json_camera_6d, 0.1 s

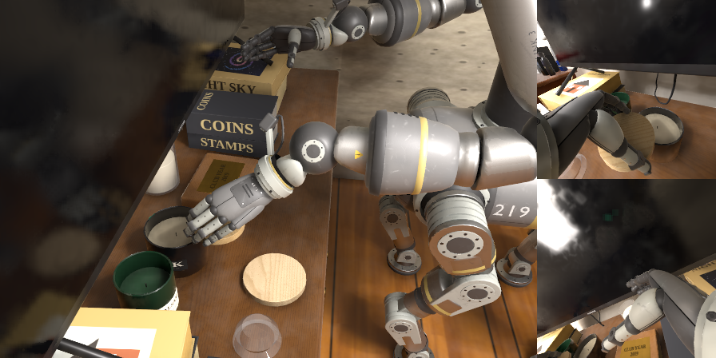R -2 -236 938, -48 72 -51, -88 -37 30, 81, tips 13 -10 103, 18 89 104, 3 90 105, -11 90 102, -24 88 86. L -89 57 759, -44 45 78, 73 -33 60, 77, tips 12 12 103, 18 -73 106, 4 -83 106, -10 -82 103, -23 -74 92. Camera 643, 0 -79 -62
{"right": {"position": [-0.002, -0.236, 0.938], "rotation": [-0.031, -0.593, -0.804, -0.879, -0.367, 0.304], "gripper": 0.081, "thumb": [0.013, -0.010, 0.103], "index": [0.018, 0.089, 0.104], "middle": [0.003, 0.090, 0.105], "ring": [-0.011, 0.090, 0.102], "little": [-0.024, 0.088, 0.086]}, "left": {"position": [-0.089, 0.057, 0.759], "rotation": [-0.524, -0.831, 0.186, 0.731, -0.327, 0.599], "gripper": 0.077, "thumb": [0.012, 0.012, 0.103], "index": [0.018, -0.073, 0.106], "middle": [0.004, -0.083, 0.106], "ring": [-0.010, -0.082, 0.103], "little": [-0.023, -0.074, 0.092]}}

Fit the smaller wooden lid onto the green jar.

{"right": {"position": [-0.002, -0.236, 0.939], "rotation": [-0.030, -0.593, -0.804, -0.879, -0.367, 0.304], "gripper": 0.081, "thumb": [0.013, -0.010, 0.103], "index": [0.018, 0.089, 0.104], "middle": [0.003, 0.090, 0.105], "ring": [-0.011, 0.090, 0.102], "little": [-0.024, 0.088, 0.086]}, "left": {"position": [-0.118, 0.066, 0.732], "rotation": [-0.616, -0.777, 0.127, 0.624, -0.383, 0.681], "gripper": 0.062, "thumb": [0.012, -0.015, 0.107], "index": [0.017, -0.053, 0.103], "middle": [0.003, -0.079, 0.106], "ring": [-0.010, -0.080, 0.103], "little": [-0.022, -0.074, 0.092]}}
